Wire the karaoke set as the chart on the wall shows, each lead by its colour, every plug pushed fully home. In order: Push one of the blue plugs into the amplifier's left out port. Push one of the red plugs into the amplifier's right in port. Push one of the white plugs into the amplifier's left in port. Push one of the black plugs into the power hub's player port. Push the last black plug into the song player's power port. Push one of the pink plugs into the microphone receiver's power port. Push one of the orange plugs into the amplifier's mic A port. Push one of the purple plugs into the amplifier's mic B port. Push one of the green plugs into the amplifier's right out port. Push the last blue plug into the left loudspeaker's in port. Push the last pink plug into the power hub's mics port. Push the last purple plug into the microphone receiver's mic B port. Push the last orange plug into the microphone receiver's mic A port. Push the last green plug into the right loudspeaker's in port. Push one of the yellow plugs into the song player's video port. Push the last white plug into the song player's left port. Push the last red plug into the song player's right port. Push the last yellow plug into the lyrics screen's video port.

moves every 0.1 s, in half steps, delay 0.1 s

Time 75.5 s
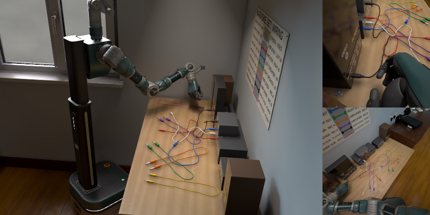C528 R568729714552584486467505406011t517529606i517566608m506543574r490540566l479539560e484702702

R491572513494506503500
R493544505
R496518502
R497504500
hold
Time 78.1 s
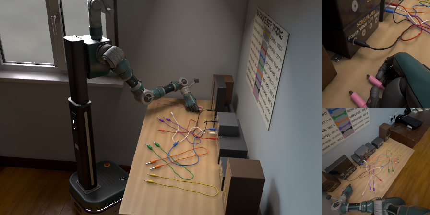C528 R568750716553585501503500400005t518533606i518562607m506543574r490540566l479539560e474713692

Rt499501500i500496500
Rt500501499i500497499r500500499
Rt501510494i502491494m500500497r500500497l500500498
Rt502517490i503484490
Rt502513493i503488493m500500497r500500497l501500497
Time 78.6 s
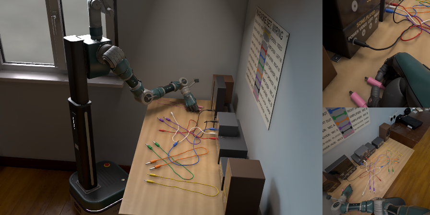C528 R568750716553585501503500400000t518535605i519558606m506544572r490540564l479539559e474713692

Rt502513494m500500497r500500497
Rt502512495i502488494m500500497l501501497
Rt501507497i501492496m500500497r500500497
R497492497m500500497l500500498
R497480494m500500497r500501497l500500498
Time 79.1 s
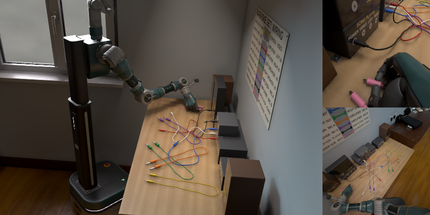C528 R568750716553585501503500400000t517536605i518558607m506544568r490540560l479540555e474713692

R493444481t502509496i502491495m500500497l500500498e506502481
R490410464e508504470
R485400438500502500500i502490495m500501498r500501498l500501498e506508457
R483408417t502512494i502488493l500501499
R481426402499502501500t502514492i503486491l500501499e493512451
